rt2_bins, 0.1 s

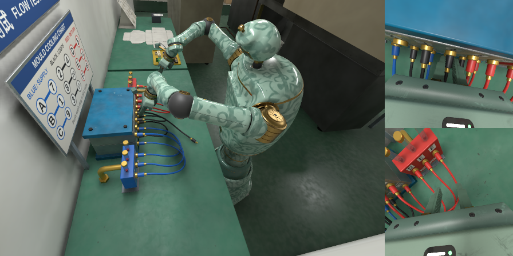R 522 -308 206, 45 -14 -88, -29 -96 0, 34. L 596 -31 131, 46 7 -88, 17 -99 1, 17. Base. Camera 393 666 790, -8 -67 -74, -100 2 9

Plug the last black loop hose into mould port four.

0 128 128 128 128 128 128 177 128 128 128 128 127 128 184 128 128 128
